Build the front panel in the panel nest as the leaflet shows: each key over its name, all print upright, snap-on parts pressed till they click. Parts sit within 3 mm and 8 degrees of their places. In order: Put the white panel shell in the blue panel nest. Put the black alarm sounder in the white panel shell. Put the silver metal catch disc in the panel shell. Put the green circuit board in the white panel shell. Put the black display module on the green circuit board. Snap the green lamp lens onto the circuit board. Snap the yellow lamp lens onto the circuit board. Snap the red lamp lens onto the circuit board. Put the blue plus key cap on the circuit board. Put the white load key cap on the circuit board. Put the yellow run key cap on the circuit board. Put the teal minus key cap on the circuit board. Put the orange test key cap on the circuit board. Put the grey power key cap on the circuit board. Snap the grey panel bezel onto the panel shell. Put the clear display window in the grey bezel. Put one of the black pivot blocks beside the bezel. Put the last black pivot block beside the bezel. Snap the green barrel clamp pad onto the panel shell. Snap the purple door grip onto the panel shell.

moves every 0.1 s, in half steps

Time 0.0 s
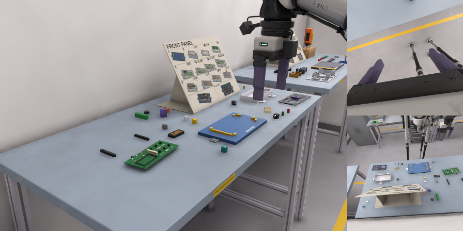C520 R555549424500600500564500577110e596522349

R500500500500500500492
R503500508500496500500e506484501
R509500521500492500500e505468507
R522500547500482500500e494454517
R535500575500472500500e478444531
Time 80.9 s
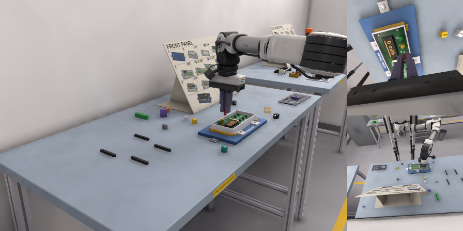C520 R543588504499600500420500559008e583527423

R502526498
R502524500
R502514500
hold
hold
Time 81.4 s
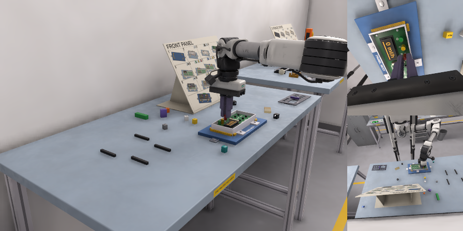C520 R543592504500600500420500559008e583529423

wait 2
R498500500
R498504500
R500510500
R500514500
R500510500
hold
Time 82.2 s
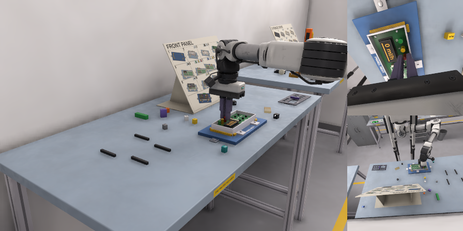C520 R543594504499600500420500559008e583529423

hold
R500508500
R500512500
R500514502
R500516502
R500516500
hold
R500510500
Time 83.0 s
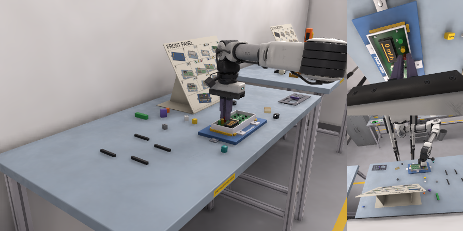C520 R543594504499600500420500559008e583530423

R500504500
hold
hold
R500504500500500500510
R500504500500500500507
hold
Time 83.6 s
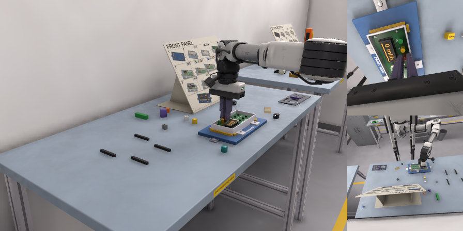C520 R543594504499600500420500559008e583530423

hold
hold
hold
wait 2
R500490502
R499480504500502500500
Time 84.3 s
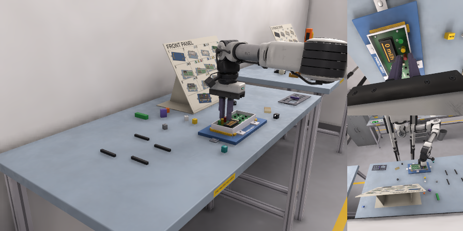C520 R543594504499600500420500559015e583529423

R504472513500510500500
R511474528500520500520
R521484557500538500500
R529496584500556500500
R537500604500568500500
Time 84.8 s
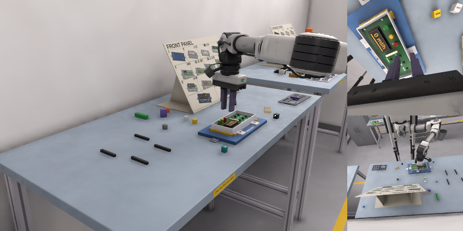C520 R547589515499600500437500578031e578527429

R540500612500574500500
R541500616500576500500
R539500616502578498500
R539500616502578498500
R541500616502576500500
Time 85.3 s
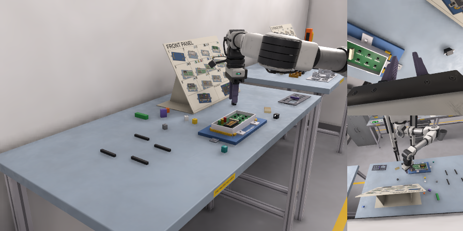C520 R557589544500600500499500600035e566530454

R541502616500576500500
R540502614500576500500
R536502610502572500500
R534500597502566500500
R525500572500550500500
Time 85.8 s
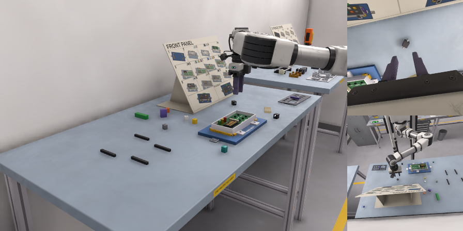C520 R567589573500600500560500580035e561532482

R516500546500532500500
R507500521
R503500506502504500500
hold
hold
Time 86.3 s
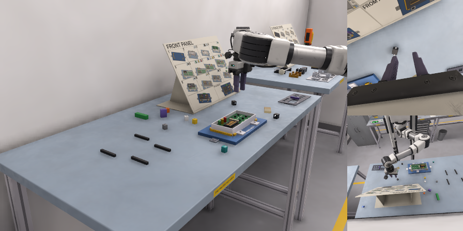C520 R569589579500600500571500571035e562532488

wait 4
B501499500
B502495500
B504488500
R500502500 B505481500
B507475500
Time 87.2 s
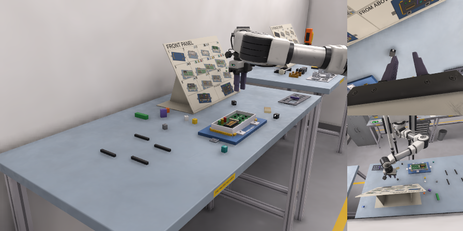C520 R570589582500600500571500571035e563532492

B508471500
B510466500
B511462500
B512459500
B512457500
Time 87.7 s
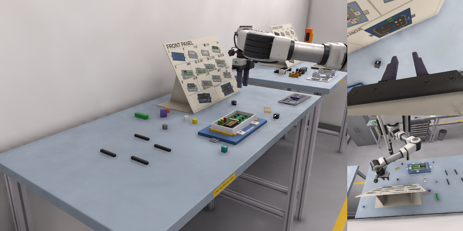C520 R577589600500600500571500571035e569532509

B512456500
B513456500
B513456500
B512458500
B511461500
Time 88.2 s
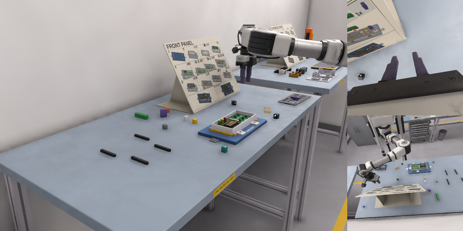C520 R585589622500600500571500571035e578532531

B510465500
B509469500
B508473500
B506479500
B504485500
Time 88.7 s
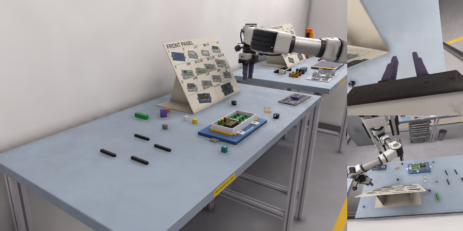C520 R591589636500600500571500571035e583532546

B502492500
hold
hold
hold
hold
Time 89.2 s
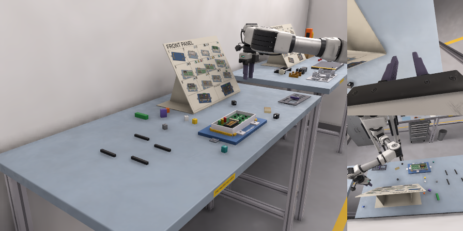C520 R591589638500600500571500571035e584532547

hold
R496500514
R488500531
R474500559
R461502584
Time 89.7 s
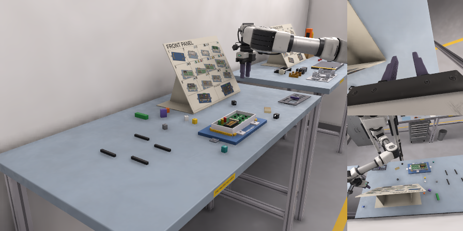C520 R588589646500600500571500571035e585533553

R443502597
R429504600500500500500
R415504594
R410504585
R417510566
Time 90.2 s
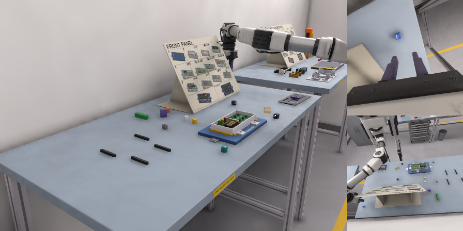C520 R569589670501600500571500571035e593535580

R431516548
R454520526500500502500
R476518511
R492512503
hold
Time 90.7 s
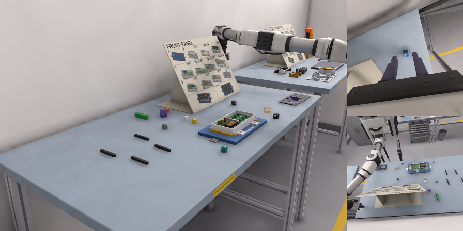C520 R561593674500600500571500571035e600538593

hold
hold
R502514500500502500500
R504526499500504500500
R504532499
R502524500
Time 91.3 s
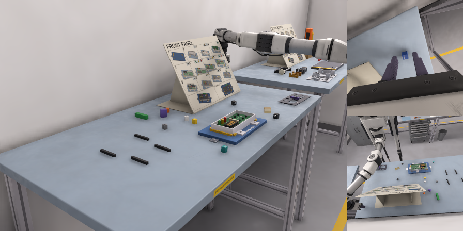C520 R561596674500600499572500570035e600540592

R500518500
R500514500
R500508500
hold
R502500500500500500464
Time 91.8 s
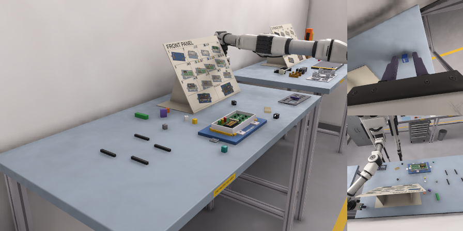C520 R561600674500600500572500570035e599542592

hold
R500500500
hold
hold
hold
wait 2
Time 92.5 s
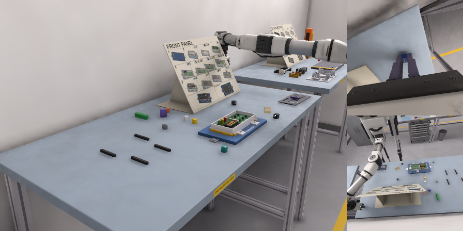C520 R562600674500600500572500570012e599542592

R500478500
R502458498500498500500
R511444491500488500500
R527446481500474500500
R554456461500450500500
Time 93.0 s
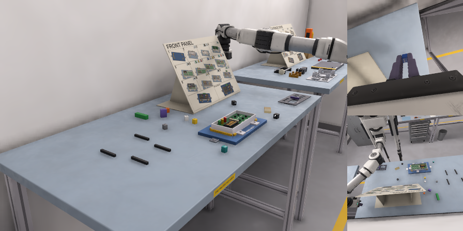C520 R565589672500600500563500578012e597537588

R578468442500426500500
R589482421498410500500
R587490406498404498500
R578498393498398498500
R568498382498396498500
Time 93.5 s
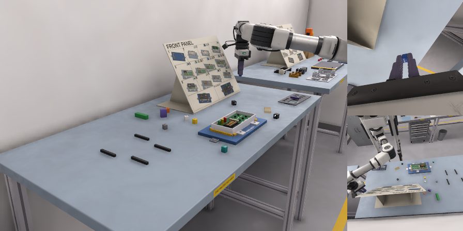C520 R586587650499600500486499599012e586530561

R551498373498394498500
R537498368498394498500
R522498366498394498500
R510498364498396498500
R495500364498396498500
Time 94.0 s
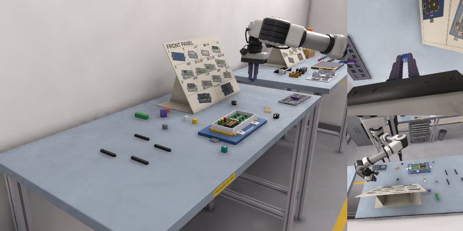C520 R592587616500600500413500550012e586523528

R487500365500394498500
R477500366500394498500
R471500367498396500500
R463500368498396500500
R460500372498396500500
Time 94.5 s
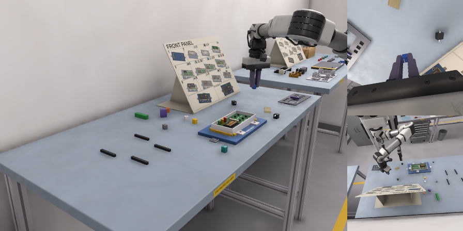C520 R586587585500600501405500469012e599517495

R454500373500396498500
R450500374500396498500
R446500376498396500500e569516422
R443500378498396500500e561526433
R439502379498396500500e557514447
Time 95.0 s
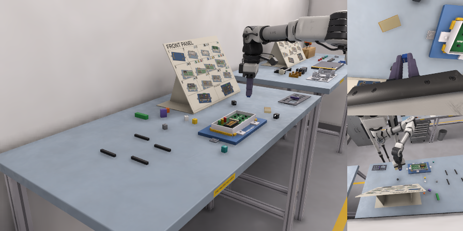C520 R574587553500600501467501406012e618517473

R437502379498396500500
R437500381498396500500
R435500383498398500500
R434502389498402500500
R438506399498412500500
